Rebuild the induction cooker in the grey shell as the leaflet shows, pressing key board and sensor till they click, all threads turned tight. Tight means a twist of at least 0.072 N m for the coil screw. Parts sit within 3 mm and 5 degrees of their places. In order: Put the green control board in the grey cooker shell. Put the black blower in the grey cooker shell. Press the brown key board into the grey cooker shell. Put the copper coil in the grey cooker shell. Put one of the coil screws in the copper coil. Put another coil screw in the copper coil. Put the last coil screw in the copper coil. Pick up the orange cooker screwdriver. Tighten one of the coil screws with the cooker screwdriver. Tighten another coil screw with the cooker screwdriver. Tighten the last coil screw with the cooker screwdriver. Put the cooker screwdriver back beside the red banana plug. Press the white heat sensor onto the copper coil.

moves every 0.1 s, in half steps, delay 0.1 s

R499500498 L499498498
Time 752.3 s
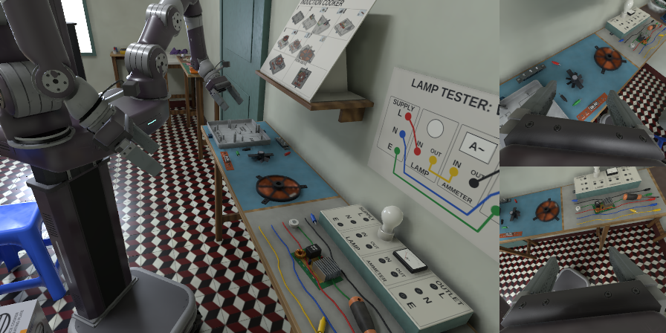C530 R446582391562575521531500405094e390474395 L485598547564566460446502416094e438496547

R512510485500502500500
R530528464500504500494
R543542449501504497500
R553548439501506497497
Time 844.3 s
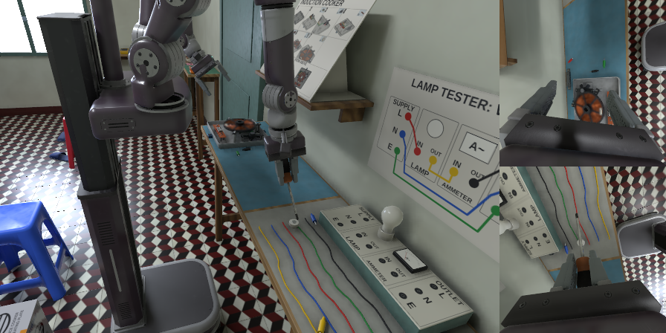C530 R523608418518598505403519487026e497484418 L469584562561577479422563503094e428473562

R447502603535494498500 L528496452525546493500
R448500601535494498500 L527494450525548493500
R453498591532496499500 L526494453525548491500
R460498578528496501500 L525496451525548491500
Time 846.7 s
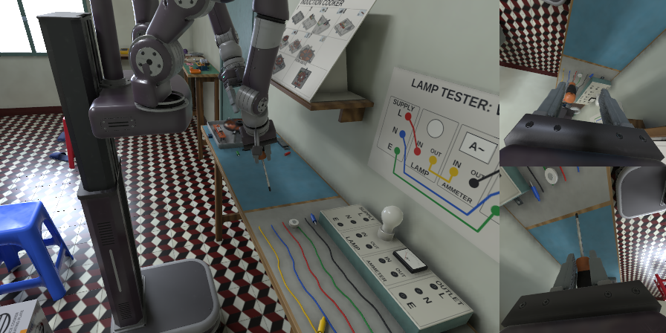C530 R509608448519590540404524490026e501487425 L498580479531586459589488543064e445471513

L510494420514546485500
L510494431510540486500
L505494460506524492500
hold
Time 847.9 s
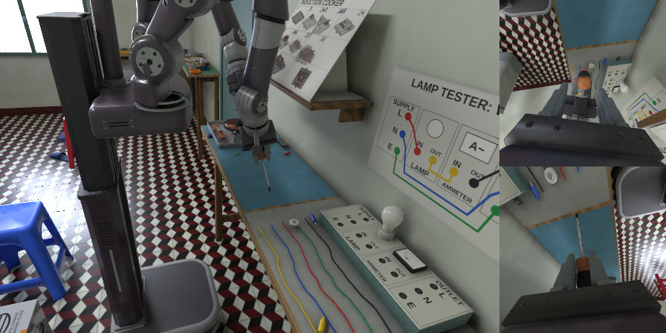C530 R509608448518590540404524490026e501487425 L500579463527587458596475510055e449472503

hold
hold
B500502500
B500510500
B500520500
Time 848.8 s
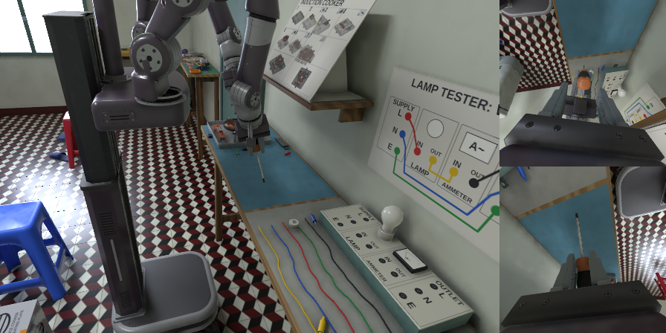C530 R504608463518590540404524490026e497487438 L495579478527587458596475510055e444472516

R497498499 B499560500
B500563500
B500565499
B499565499
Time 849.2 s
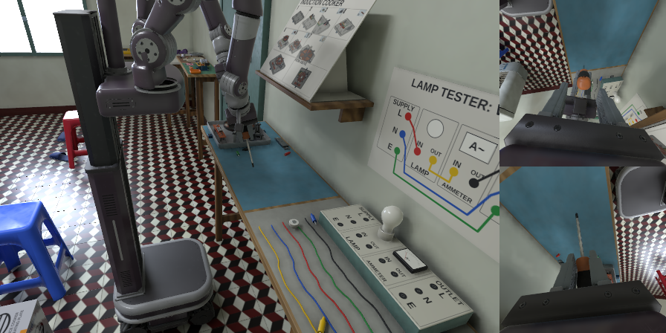C530 R496608489519590540404524490026e489487463 L487579503527587458596475510055e437472541

B499564500
B500561500
B500555500
B500548500
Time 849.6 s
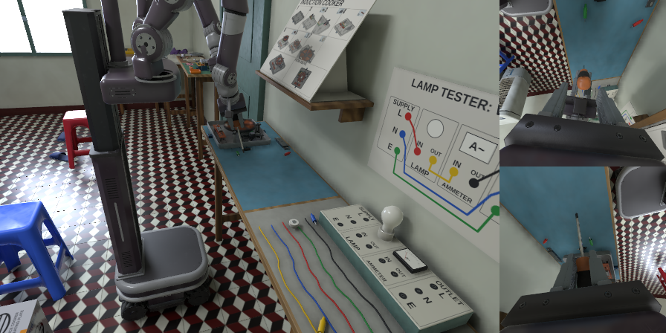C530 R487608516519590539404524490026e480487489 L478579530527587458596475510055e428472568

B500540500
B500531500
B500521500
B500510500
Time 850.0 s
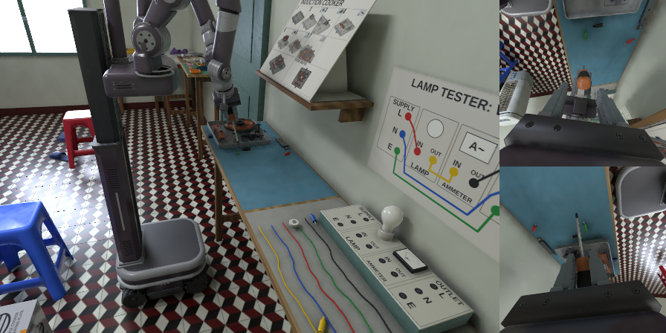C530 R482608532519590539404524490026e475487507 L474579547527587458596475510055e423472585

hold
hold
hold
hold
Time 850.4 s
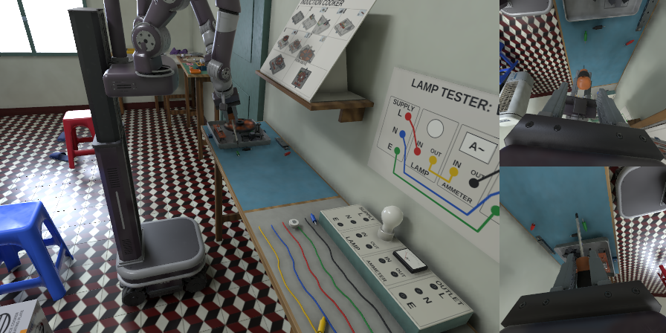C530 R482608532519590540404524490026e474487509 L474579547527587458596475510055e422472588

hold
hold
hold
hold
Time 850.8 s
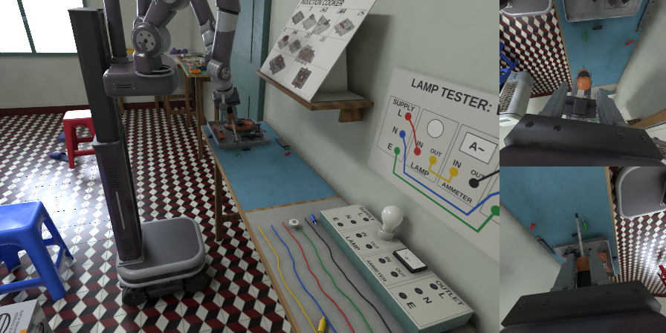C530 R482608532519590540404524490026e474487509 L473579547527587458596475510055e422472588

L507520489499500498500
L514542478497498497500
L518552473
L518554473
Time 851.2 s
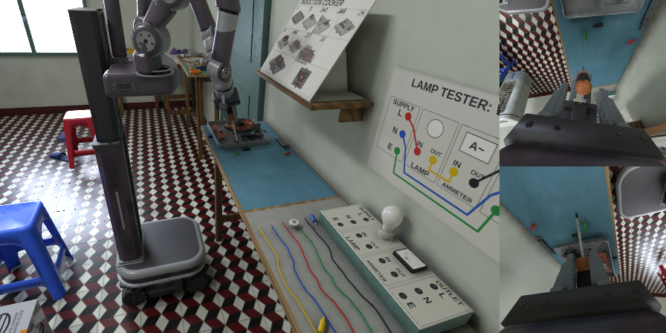C530 R482608532519590540404524490026e474487509 L476585544528586457596474511055e424477586

L515550476
L512542479
L509534482
L506524487
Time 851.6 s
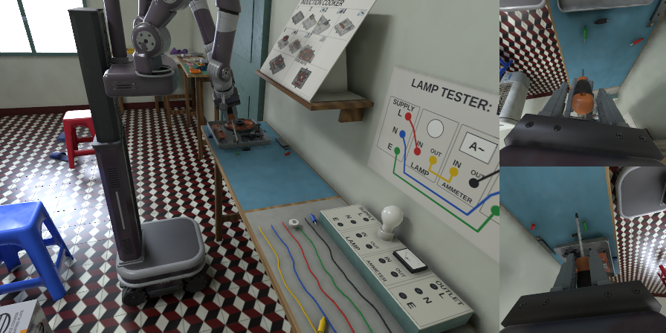C530 R482608532519590540404524490026e474487509 L480596538528586457596474511055e430488581

L502512493
L499502498
hold
hold
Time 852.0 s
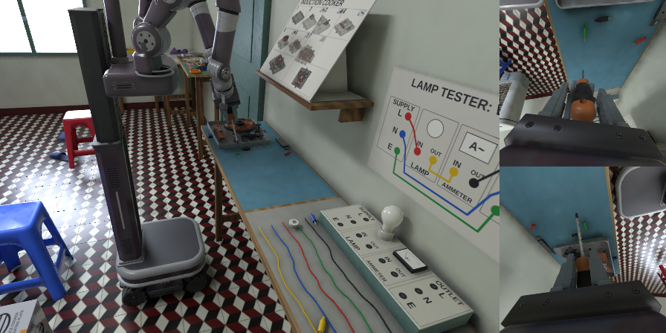C530 R482608532519590540404524490026e474487509 L480599537528586457596474511055e431491580

hold
L498498501500500500460
L496498501500500500460
L496498501500500500460
L497498503499500498490
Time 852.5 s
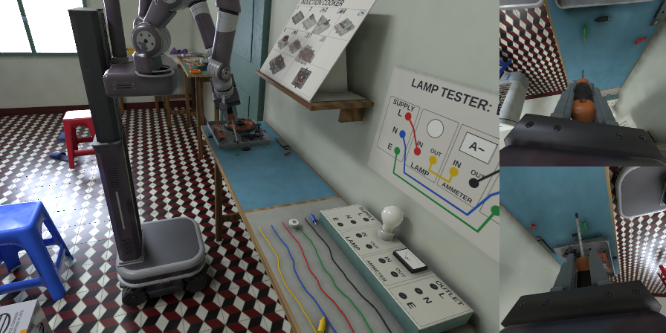C530 R482608532519590540404524490026e474487509 L480599537528586457596474511033e431491580

L497498503499500498490
L497498503500500500490
hold
hold
